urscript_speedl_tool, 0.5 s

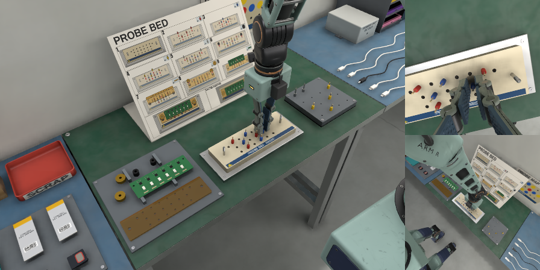R 129 635 631, 1 100 0, 83 0 56, 11. Base. Camera 690, -4 72 69, 100 5 0

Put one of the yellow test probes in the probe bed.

speedl(in_tool([-0.002, 0.014, -0.045, 0.00, 0.00, 0.00]), a=5)
rq_move(234)
set_base([0.000, 0.000, 0.000])
